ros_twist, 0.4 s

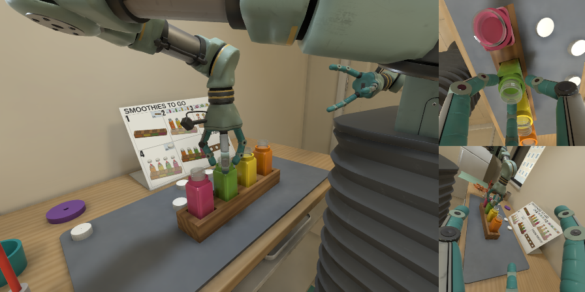R 424 -222 288, 15 99 -8, 99 -15 1, 142, tips 0 -82 147, 71 41 147, -71 41 147. L 399 231 142, 0 -1 -100, 81 58 0, 49, tips 0 33 146, 29 -16 146, -27 -16 146. Base. Camera -33 446 346, 86 -40 -31, -44 -90 -5

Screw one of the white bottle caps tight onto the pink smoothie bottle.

right_twist: {linear: {x: 0.000, y: 0.000, z: 0.000}, angular: {x: 0.00, y: 0.00, z: 0.00}}
right_gripper: {position: 0.142}
right_thumb: {thumb_x: 0.000, thumb_y: 0.000, thumb_z: 0.000}
right_index: {index_x: 0.000, index_y: 0.000, index_z: 0.000}
right_middle: {middle_x: 0.000, middle_y: 0.000, middle_z: 0.000}
left_twist: {linear: {x: -0.002, y: 0.001, z: 0.027}, angular: {x: 0.00, y: 0.00, z: 0.00}}
left_gripper: {position: 0.058}
left_thumb: {thumb_x: 0.000, thumb_y: -0.001, thumb_z: 0.003}
left_index: {index_x: -0.001, index_y: 0.000, index_z: 0.003}
left_middle: {middle_x: 0.001, middle_y: 0.000, middle_z: 0.003}
cmd_vel: {linear: {x: 0.000, y: 0.000}, angular: {z: 0.000}}
